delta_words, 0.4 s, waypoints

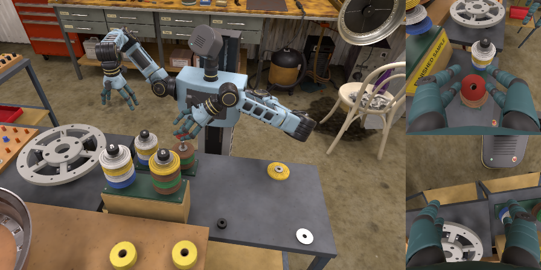R -342 625 898, 0 100 0, 96 0 -29, 112, tips 19 -66 131, 19 66 131, -19 66 131, -19 -66 131. L -81 620 718, -76 64 -7, -10 0 100, 41, tips 19 28 131, 19 -29 131, -19 -29 131, -19 30 131. Base. Camera 1610, 0 67 74, 100 -1 0

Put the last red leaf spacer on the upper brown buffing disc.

R right 0 L down 7 away 2 open 1t500500500i500500500m500511497r500488498 B500500500
